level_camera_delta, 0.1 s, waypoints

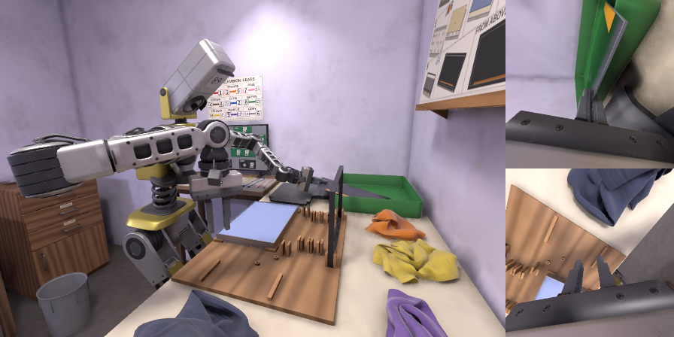R -87 238 530, 0 100 0, -93 0 -37, 26. L 332 313 1144, 97 24 4, -24 96 10, 2. Base. Camera 401, -1 20 98, 100 4 0

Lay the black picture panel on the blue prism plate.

R500499500501500500500 L500490500500500500498 B500500500
